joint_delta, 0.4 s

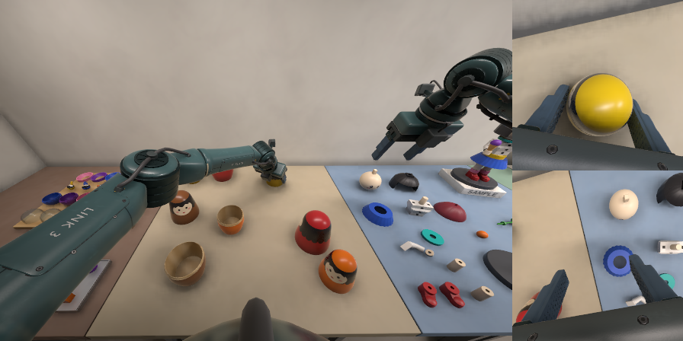R joints 94 65 -71 99 -96 96 32, 507 -363 1024, 35 -1 -94, -1 -100 0, 75. L joints 87 -5 -108 45 -94 43 26, 667 -77 822, 49 -28 -82, -50 -87 0, 69. Torso joints 312. Base. Head 0 36. Camera 117 0 1256, 81 0 -59, 0 -100 0

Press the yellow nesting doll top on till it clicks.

L543534497558490527563489 B500500500
